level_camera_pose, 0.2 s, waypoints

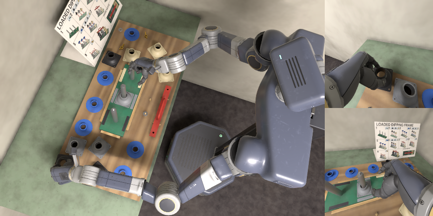R -10 1150 539, -38 87 -32, -65 0 76, 35, tips 15 12 125, 15 81 126, 6 44 74, -10 40 64, -21 39 59. L -311 1250 162, -19 86 47, 92 0 38, 21, tips 15 -19 124, 15 -65 125, 6 -44 72, -10 -40 63, -21 -39 57. Base. Camera 1343, 9 94 32, 100 -10 0
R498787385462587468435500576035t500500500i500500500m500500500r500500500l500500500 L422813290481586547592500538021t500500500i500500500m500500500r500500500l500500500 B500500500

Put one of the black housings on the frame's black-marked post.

R520777409456587477454500589035m500500501r500500502 L437786306481586547592500538006t501481496i503516495m500500494r500500494l500499496 B500501500
